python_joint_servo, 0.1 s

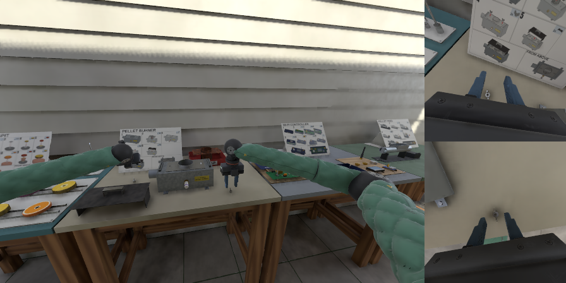R joints 82 49 -77 106 -94 98 56, 766 -237 47, 0 0 -100, 0 -100 0, 40. L joints 91 49 -90 99 -137 67 69, 977 299 116, 77 13 -62, 17 -99 0, 40. Torso joints 569. Base. Camera 156 -17 492, 93 -18 -31, -19 -98 0
right.servo_j([1.433, 0.859, -1.344, 1.854, -1.634, 1.704, 0.975])
right.gripper.move(0.040)
left.servo_j([1.585, 0.856, -1.563, 1.720, -2.391, 1.163, 1.207])
left.gripper.move(0.040)
torso.move(0.569)
base.move(0.000, 0.000, 0.000)

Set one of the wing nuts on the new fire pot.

right.servo_j([1.424, 0.862, -1.368, 1.856, -1.647, 1.676, 0.976])
left.servo_j([1.584, 0.856, -1.563, 1.720, -2.392, 1.162, 1.208])
torso.move(0.570)
